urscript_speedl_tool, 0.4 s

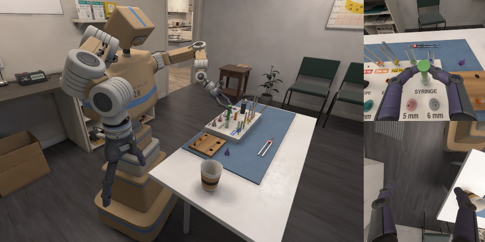R -139 383 363, 0 100 0, 41 0 91, 126, tips 0 -74 146, 0 74 147. L 275 455 979, 66 58 -48, -60 2 -80, 10, tips 0 13 145, 0 -14 146. Base. Camera 634, 1 49 87, 100 -2 0

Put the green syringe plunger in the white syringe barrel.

speedl(in_tool([0.000, -0.001, 0.000, 0.00, 0.00, 0.00]), a=5) # right
rq_move(0) # right
set_thumb([0.000, 0.000, 0.000]) # right
set_index([0.000, 0.000, 0.000]) # right
speedl(in_tool([-0.009, 0.000, 0.005, -0.01, 0.00, 0.01]), a=5) # left
rq_move(255) # left
set_thumb([0.000, 0.000, 0.000]) # left
set_index([0.000, 0.000, 0.000]) # left
set_base([0.000, 0.000, 0.000])
